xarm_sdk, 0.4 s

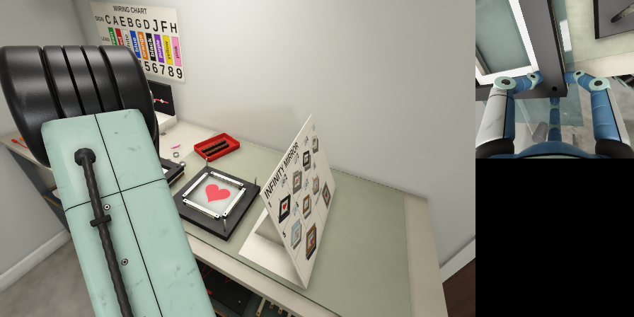R 501 283 886, 27 2 -96, -94 -23 -26, 34, tips 0 -27 145, 20 13 145, -21 12 145. Base. Camera 9 0 1445, 79 -7 -61, -6 -100 3
arm.set_servo_cartesian([500.5, 283.1, 886.0, -164.7, -2.7, -76.9])
arm.set_gripper_position(205)
arm.move_thumb(0.0, -27.1, 145.5)
arm.move_index(20.4, 12.6, 145.5)
arm.move_middle(-21.0, 12.3, 145.4)
base.move(0.0, 0.0, 0.0)

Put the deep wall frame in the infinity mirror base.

arm.set_servo_cartesian([501.0, 283.1, 905.6, -161.2, -2.5, -77.4])
arm.set_gripper_position(115)
arm.move_thumb(0.0, 6.3, 126.7)
arm.move_index(-18.2, -10.6, 113.7)
arm.move_middle(17.7, -9.8, 114.1)
base.move(0.1, 0.2, 0.0)
